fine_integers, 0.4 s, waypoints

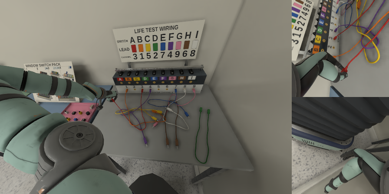R 56 -299 383, -21 -43 -88, 50 72 -47, 81, tips 13 -10 103, 18 89 104, 3 90 105. L 314 552 912, 5 39 -92, -99 15 0, 2, tips 13 -28 104, 13 -48 105, 6 -37 53. Base. Head 41 37. Camera 136 58 1347, 51 52 -68, 65 -76 -10
5649,-29922,38275,-8613,-28426,7416,8060,1264,-1039,10329,1780,8904,10426,341,8967,10527,31364,55213,91151,-18325,21361,3793,225,1313,-2782,10406,1340,-4786,10506,555,-3748,5304,0,0,0,7118,6404

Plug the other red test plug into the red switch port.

5683,-29921,38273,-8606,-28417,7424,8060,1258,-1031,10331,1784,8896,10429,337,8961,10529,34349,56046,93599,-14809,23632,3102,0,1517,-4214,9895,1640,-3399,9914,549,-3747,5282,5,-4,1,7111,6404
